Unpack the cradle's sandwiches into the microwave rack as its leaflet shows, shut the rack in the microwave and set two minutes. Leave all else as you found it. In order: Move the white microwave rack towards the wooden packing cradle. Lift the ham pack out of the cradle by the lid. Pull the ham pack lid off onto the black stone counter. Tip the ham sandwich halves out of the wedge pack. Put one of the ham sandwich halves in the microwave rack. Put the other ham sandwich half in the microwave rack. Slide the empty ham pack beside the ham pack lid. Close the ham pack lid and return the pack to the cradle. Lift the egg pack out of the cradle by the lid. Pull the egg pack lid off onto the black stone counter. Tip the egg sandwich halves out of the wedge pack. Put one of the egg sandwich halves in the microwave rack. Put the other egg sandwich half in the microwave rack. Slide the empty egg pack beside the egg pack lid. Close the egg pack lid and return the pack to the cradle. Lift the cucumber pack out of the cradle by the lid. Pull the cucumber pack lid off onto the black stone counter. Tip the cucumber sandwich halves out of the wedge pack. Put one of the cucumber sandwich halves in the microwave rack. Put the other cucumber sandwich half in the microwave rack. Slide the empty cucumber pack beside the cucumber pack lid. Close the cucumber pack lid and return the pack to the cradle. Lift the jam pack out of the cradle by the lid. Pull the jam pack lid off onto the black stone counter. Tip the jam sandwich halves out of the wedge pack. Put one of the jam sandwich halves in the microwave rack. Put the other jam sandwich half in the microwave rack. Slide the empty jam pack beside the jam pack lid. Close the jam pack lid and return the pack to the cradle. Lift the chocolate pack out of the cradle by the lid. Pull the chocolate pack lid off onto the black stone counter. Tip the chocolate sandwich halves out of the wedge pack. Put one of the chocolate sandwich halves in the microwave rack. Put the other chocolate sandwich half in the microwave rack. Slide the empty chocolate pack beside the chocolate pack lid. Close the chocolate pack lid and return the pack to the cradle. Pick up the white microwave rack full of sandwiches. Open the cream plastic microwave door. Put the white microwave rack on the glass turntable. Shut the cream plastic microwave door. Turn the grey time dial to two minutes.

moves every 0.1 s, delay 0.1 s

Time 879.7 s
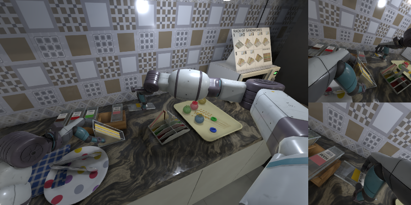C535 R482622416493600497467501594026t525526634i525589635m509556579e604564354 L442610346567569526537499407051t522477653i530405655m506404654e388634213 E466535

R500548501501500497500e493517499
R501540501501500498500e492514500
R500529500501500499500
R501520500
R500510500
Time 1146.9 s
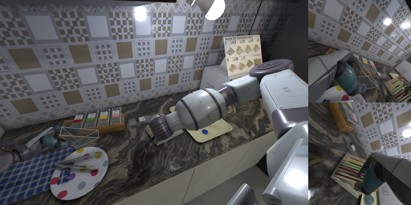C535 R517638380546584531455492589013t522534653i523580655m509556579e608547356 L402625354582546533537500407051t522477653i530405655m505406655e380632202 E466535

Rm500499509
Rm500500509
R499499499m500500503
R496492497m500500503
R491483494499500500500
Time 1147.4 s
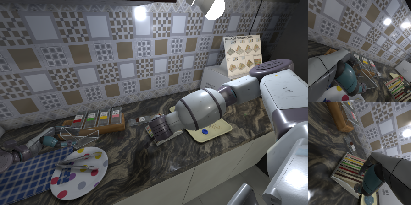C535 R516638380546584531456492589019t521530653i523585655m509554591e608547356 L402625354582546533537500407051t522477653i530405655m505406655e379632202 E466535

R487472492497500504500
R486467492494501509500 Lt501462489m501516495
R490471494494501510500
R494480497495501508500e512491493
R497489498496501505500
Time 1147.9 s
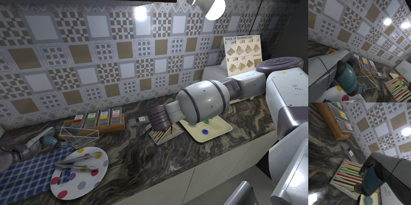C535 R511625377537589525457493590019t521530653i523585655m509554592e612544354 L402625354582546533537500407051t522477653i530406655m506405655e380632203 E466535

R497494500
R498498500499500501500
L500500500
hold
hold
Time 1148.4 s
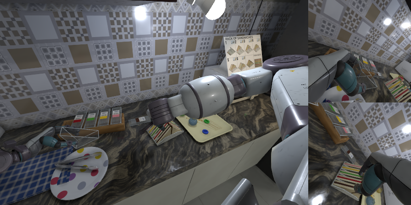C535 R509622375533592522458494590019t521530653i523585655m509554592e614542353 L403625354582546533537500407051t521477653i531406655m506405655e380632202 E466535

Rt500499500i499502500
R500500500t500490502i499513502
Rt500474502i498527501
Rt500467500i499537498
Rt501469498i500529497
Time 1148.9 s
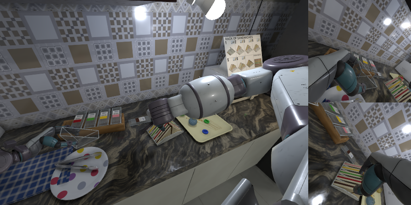C535 R509622375533592522458494590036t521520655i522599657m509554593e614542353 L403625354582546533537500407051t521477653i531406655m506405655e380632202 E466535

Rt501478497i501518497
Rt500488497
Lt503462489
hold
hold
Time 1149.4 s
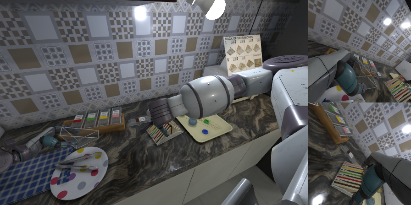C535 R509622375533592522458494590084t521487652i522628653m509554593e614542353 L403624354582546533537500407051t521477653i531406655m506405655e380632202 E466535

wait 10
Lt504462489
hold
R499500504t500509502i499497501
R495500513499501502500t500512502i499494501
R489501525498501504500t500515501i499491501
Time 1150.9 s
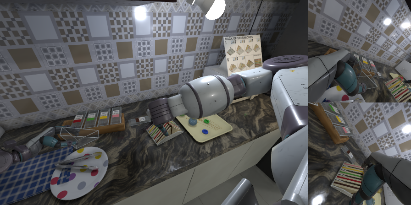C535 R509622377533592522458494590079t521490652i522626654m509554593e614542353 L403624354582546533537500407051t522477653i531406655m506406655e380632202 E466535

R483502539496502506500t500513500i500490500
R479502547496502507500t500511500i500494499e492497505
R478502551496502508500t500510500e489496506
R478501550496502508500t500509497i500496499e487496507
R479503549496502508500t501510490i500493500e486499508
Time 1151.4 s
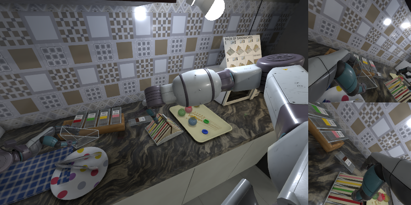C535 R499623398524596514461496592053t521509653i521612655m509554593e609541356 L402625355582546533537500407051t522477653i531406655m506406655e379632203 E466535

R478503550496502509500t502511483i500490496e484501509
R478505550496502509500t502509483i501490490e482502509
R478512546496502509500t501504490i502490486e479505510
R478523539497502509500t501502496i502494489e478509510
R479537527497502508500t500503499i499501505m500500499e478516510
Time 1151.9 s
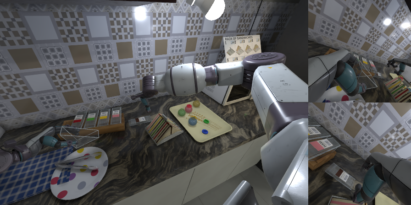C535 R487627422511599505465499594031t524523634i523596643m509554593e599542361 L402624354582546533537501407051t522477653i531406655m506406655e379632202 E466535

R483546514497502507500t500500499i499504505m500501500e481520508
R487544505498502506500i501497493e486520505
R492537499499501505500t500499502i501496495e491517503
R495524498t500502502i501495497m500500496
R498514498500500502500t500505499i500497500
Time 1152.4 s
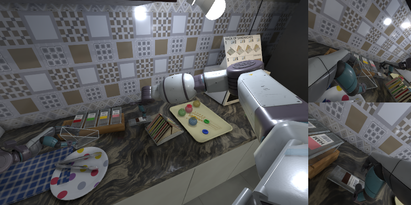C535 R480647426501600500468501595030t524524634i523594641m509555592e590550364 L403625354582546533537500407051t522477653i531406655m506406655e380632202 E466535

R499507499
Rm500500496
Rm500500496
Rt500495501i500503496m500500504
Rm500500507
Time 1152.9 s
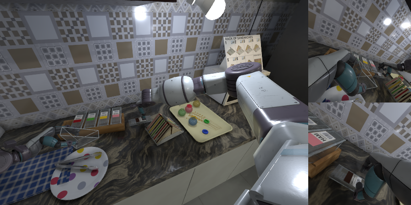C535 R480649426500600500468500595024t524529633i524591640m509555586e589552364 L403624354582546533537500407051t522477653i531406655m506406655e380632202 E466535

Ri500502496
hold
hold
R494507498
R489514497
R488519496
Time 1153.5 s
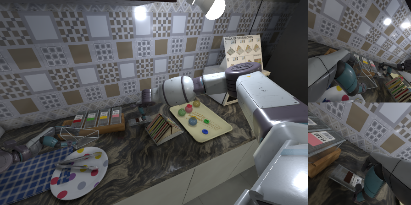C535 R479650426500600500468500595030t524524634i524593635m509555593e589552365 L403624354582546533537500407051t522477653i531406655m506406655e379632202 E466535

R490518498501501500500
R494515498
R498512499e494503501
R501510500
R500509500
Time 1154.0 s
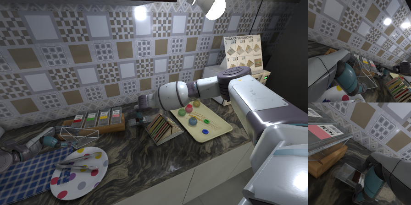C535 R475659425500600500469500595030t524524634i524593635m509555593e584556366 L403625354582546533537500407051t522477653i531406655m506406655e380632202 E466535

hold
Ri500500501
hold
hold
Ri500498501
Ri500495501
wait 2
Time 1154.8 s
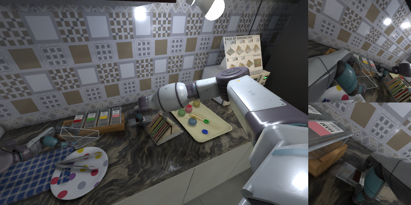C535 R475660426500600501469499595029t524523634i525592635m509555593e583557366 L403625354582546533537500407051t522477653i531406655m506406655e379632203 E466535

Ri500495500
Rt501508499i501494499m500500498
Rt501516497i502487496m500499496
Rt502522494i503481493
R500504499m500500496
Rt502522493i503480493m500500496
Rm500500496
